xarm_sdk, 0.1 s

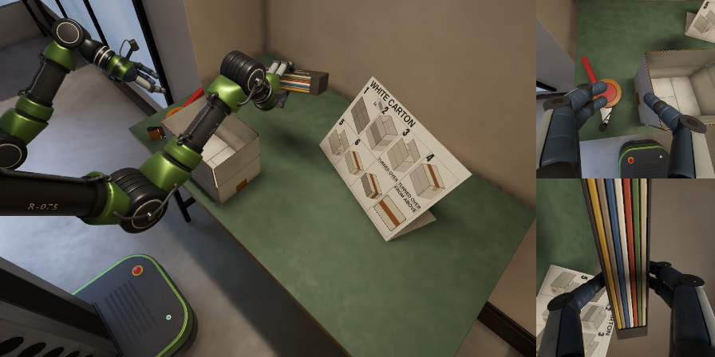R 798 -118 328, 90 29 -31, 23 27 94, 42, tips 0 -29 145, 12 30 147, -12 30 146. L 550 201 262, 66 -9 -74, -14 -99 0, 50, tips 0 34 145, 12 -33 146, -12 -33 147. Base. Camera 277 -612 855, 39 43 -81, 74 -67 0
right.set_servo_cartesian([798.1, -118.2, 327.7, 108.3, 9.9, 111.2])
right.set_gripper_position(283)
right.move_thumb(0.0, -29.4, 144.6)
right.move_index(11.5, 29.6, 146.5)
right.move_middle(-11.5, 29.6, 146.3)
left.set_servo_cartesian([550.4, 200.8, 261.7, 180.0, -41.9, -7.9])
left.set_gripper_position(336)
left.move_thumb(0.0, 33.9, 145.2)
left.move_index(11.5, -33.1, 146.5)
left.move_middle(-11.5, -32.9, 146.6)
base.move(0.0, 0.0, 0.0)

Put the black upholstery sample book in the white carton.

right.set_servo_cartesian([797.1, -115.7, 328.8, 108.1, 10.4, 112.1])
right.set_gripper_position(182)
right.move_thumb(0.0, -6.5, 136.8)
right.move_index(11.5, 10.0, 141.4)
right.move_middle(-11.5, 11.0, 141.4)
left.set_servo_cartesian([550.2, 200.8, 261.8, 180.0, -41.9, -7.9])
left.set_gripper_position(335)
left.move_thumb(0.0, 34.0, 145.2)
left.move_index(11.5, -33.0, 146.2)
left.move_middle(-11.5, -32.5, 146.1)
base.move(0.0, 0.1, 0.0)
